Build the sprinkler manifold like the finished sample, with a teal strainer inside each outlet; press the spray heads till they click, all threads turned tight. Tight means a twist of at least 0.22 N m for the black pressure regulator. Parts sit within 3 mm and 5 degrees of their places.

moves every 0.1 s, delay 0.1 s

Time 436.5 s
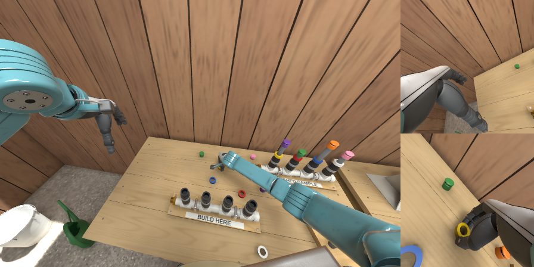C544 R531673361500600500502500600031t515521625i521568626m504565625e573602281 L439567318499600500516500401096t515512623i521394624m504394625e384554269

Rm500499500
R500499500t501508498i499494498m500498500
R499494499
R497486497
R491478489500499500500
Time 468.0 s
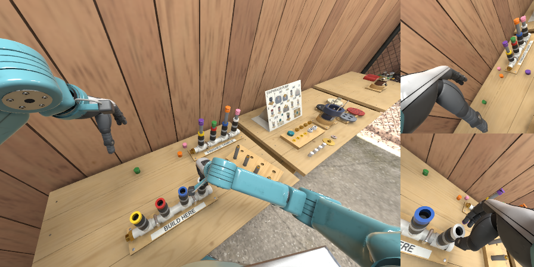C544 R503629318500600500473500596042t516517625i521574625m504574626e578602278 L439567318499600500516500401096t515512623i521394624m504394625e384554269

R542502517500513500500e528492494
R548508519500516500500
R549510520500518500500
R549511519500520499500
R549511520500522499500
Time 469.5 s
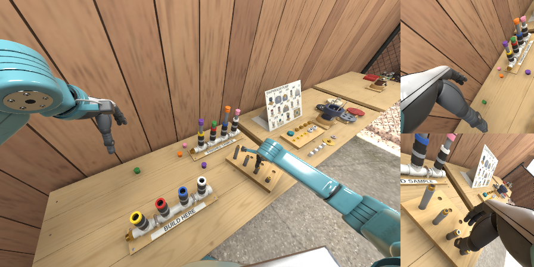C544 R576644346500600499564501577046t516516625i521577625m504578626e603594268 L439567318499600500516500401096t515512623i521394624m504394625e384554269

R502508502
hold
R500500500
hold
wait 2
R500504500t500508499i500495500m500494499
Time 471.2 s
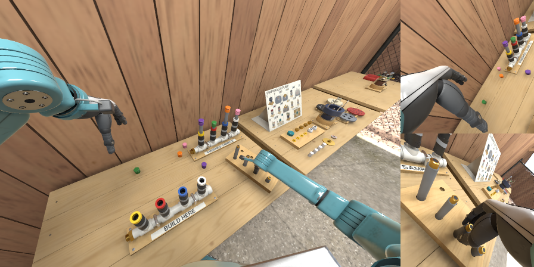C544 R577660347500600500566500576019t515530624i521564625m504563625e599598267 L439567318499600500516500401096t515512623i521394624m504394625e384554269

Rt500504500i500495500m500495500
Rt500499500i500495500m500501500
Rt500503499i500499499m501499499
Rt500508498i500498499m501498499
Rt501510498i500498499
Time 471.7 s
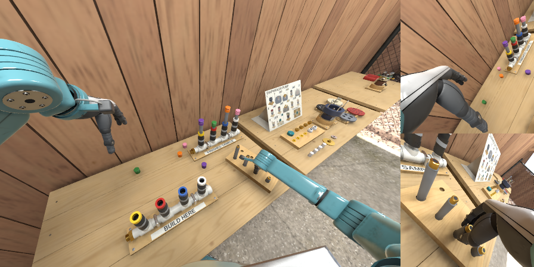C544 R577660347500600500566500575016t515530625i521561625m504561625e599598267 L439567318499600500516500401096t515512623i521394624m504394625e384554269

Rt501508498i500497499m500497499
Ri500495498m500496498
hold
R500495500i499496499m500496499
R500489500
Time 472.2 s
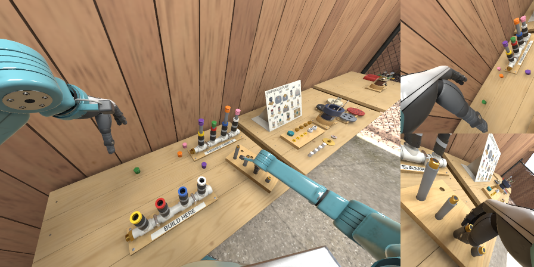C544 R577660347500600500566500575014t516531624i522561625m504561625e599598267 L439567318499600500516500401096t515512623i521394624m504394625e384554269

R500483500
R498479499500499500500
R490474496500496500500
R479471492500492500500
R466471486499488500500e504495503
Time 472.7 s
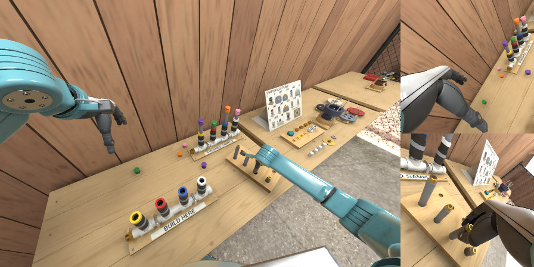C544 R574649346500600501563499578014t516531624i521561625m504561626e602596267 L439567318499600500516500401096t515512623i521394624m504394625e384554269

R457473482499485500500t500508498i500495499
R453475481500482500500t500509497i500494498m500496498
R452476481500480501500t500510497
R452476480499478501500
R452476480499477500500
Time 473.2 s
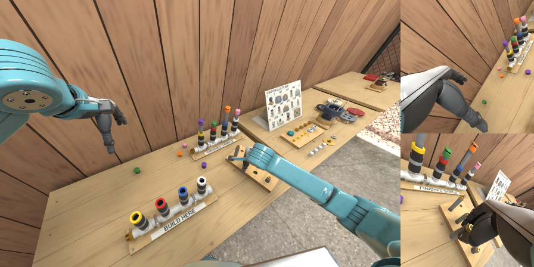C544 R551635337500600500535500594014t515532624i521561625m504560625e601595269 L439567318499600500516500401096t515512623i521394624m504394625e384554269

R452476480500477500500e487500514
R451476481500478501500t501509498i500496499e484500517
R452476481500478500500t501508498e480501518
R452476480499479500500t500507498i500497499e475502519
R452475480499481500500e470502520
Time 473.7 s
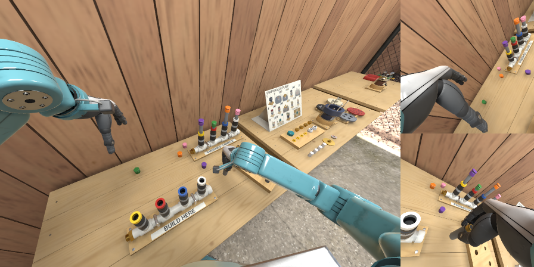C544 R525622326500600501494499600014t516532624i521561625m504560625e593596276 L439567318499600500516500401096t515512623i521394624m504394625e384554269

R453476481500483501500e467501520
R457481482500486501500
R464488485499489500500
R477499491499493500500
R489508496
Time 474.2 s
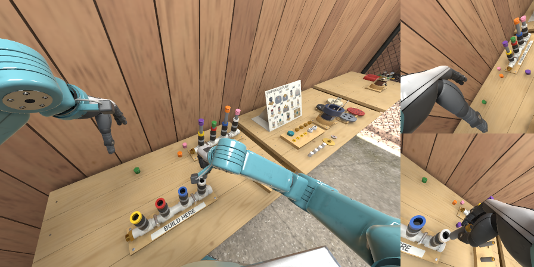C544 R503612318500600500468500595014t515531624i521561625m504560625e576597286 L439567318499600500516500401096t515512623i521394624m504394625e384554269

R497508498
hold
hold
hold
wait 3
R499505501501500499500
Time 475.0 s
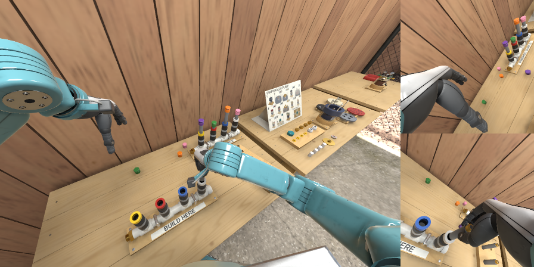C544 R501614317500600499467500594014t515531624i521561625m504560625e575598285 L439567318499600500516500401096t515512623i521394624m504394625e384554269

R499510502502500499500
R499508501
R500504500
R500503500
R500505500
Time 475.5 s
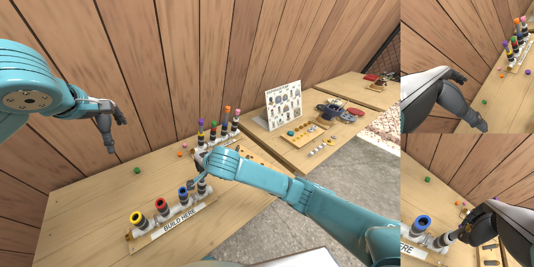C544 R501617317501600501467499594014t515531624i521561625m504560625e575599284 L439567318499600500516500401096t515512623i521394624m504394625e384554269

R500505500
R500503500
hold
hold
hold
R500503501
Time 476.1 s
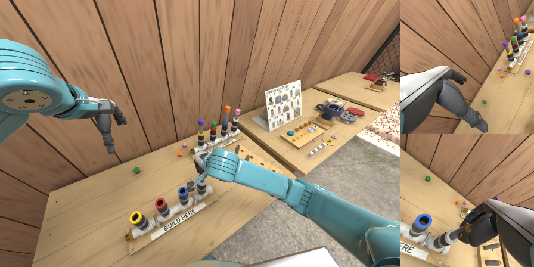C544 R501619317501600501467499594014t515531624i521561625m504560625e576599283 L439567318499600500516500401096t515512623i521394624m504394625e384554269

R500506501
R500507500
R500506500
R500508500
R500510500
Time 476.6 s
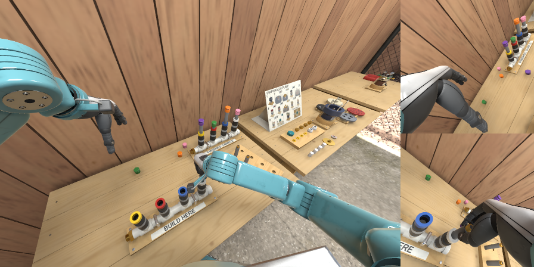C544 R501622318501600501467499594014t515531624i521561625m504560625e576600282 L439567318499600500516500401096t515512623i521394624m504394625e384554269

R500510500
R500509500
R500507500
R500504500
hold
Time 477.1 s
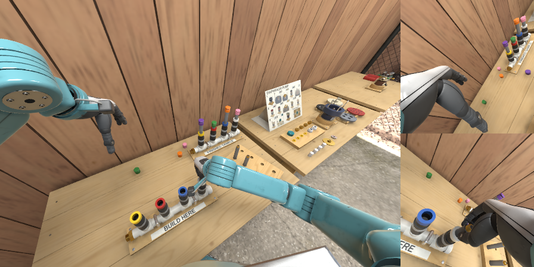C544 R501627318501600501467499594014t515531624i521561625m504560625e577601280 L439567318499600500516500401096t515512623i521394624m504394625e384554269

hold
Rt501505499m500497499
R500500500501502500500t500502500i500499500m500499500
R500500500501503500500t500499500i500501500m500501500
R500499500500502500500t500499500i500502500m500502500
R500495500t500498500i500502500m500502500
R500487500t500498500i500503500m500503500
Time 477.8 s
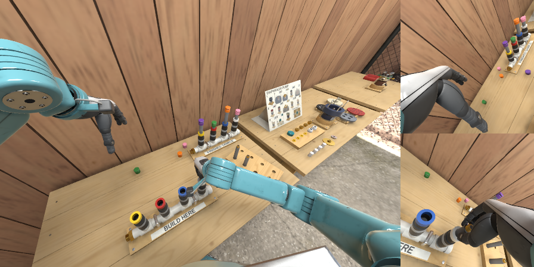C544 R501627318501600502470498595017t515530624i521562625m504562626e577602280 L439567318499600500516500401096t515512623i521394624m504394625e384554269

R500478500500501500500t500495500i500506500m500507500
R503473501t500490500i500511500m500512500e494491513
R512480503500503499500t500489500i500511500m500512500e504491508
R524491506500506500500i500508500e516495499
R537505507499511500500e528498489
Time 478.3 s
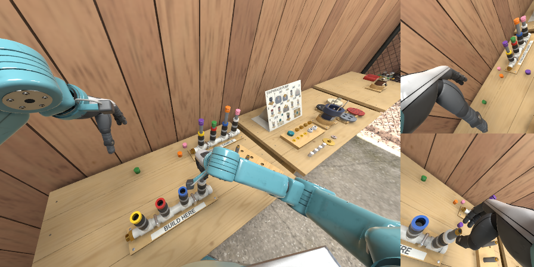C544 R503617318501600502472498596038t515520625i522573625m503574626e576599284 L439567318499600500516500401096t515512623i521394624m504394625e384554269

R545514509500514500500m501501500e535499483
R548518510500517500500e536498480
R549519510500519500500
R549519511500520500500
R549519510500521500500
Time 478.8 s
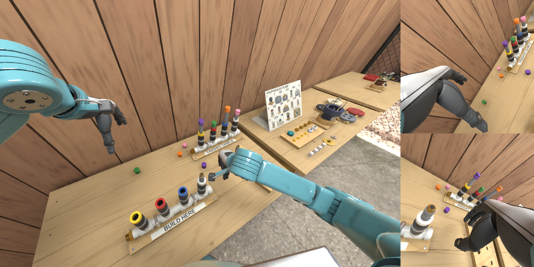C544 R526623323501600501499499600045t515517624i522577625m504577626e592598275 L439567318499600500516500401096t515512623i521394624m504394625e384554269

R549519510500522500500
R549519510500523500500
R548520510500523500500e517493486
R548519510500522500500
R549519511500521500500
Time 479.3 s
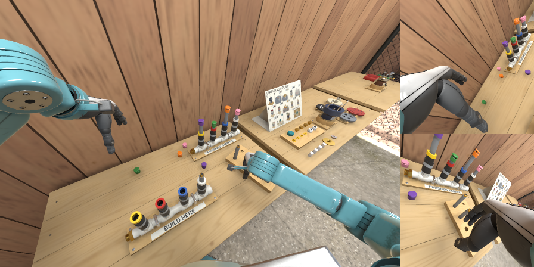C544 R552634328500600500539500592045t515516624i522577625m504577626e604595265 L439567318499600500516500401096t515512623i521394624m504394625e384554269

R549519510500520500500
R549519510500519499500
R547519510500517500500
R543520509500514500500
R537521507500511499500e505497497
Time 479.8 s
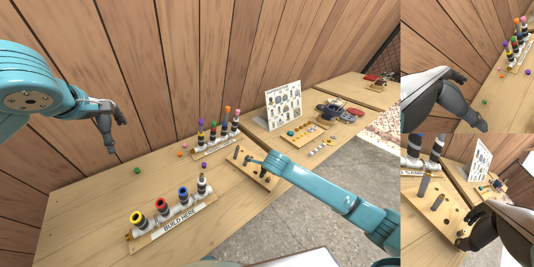C544 R578644333500600500569500573045t515516624i522577625m504577626e610592259 L439567318499600500516500401096t515512623i521394624m504394625e384554269

R524518505501507499500
R511514502501504500500
R502508500
R500503500
hold
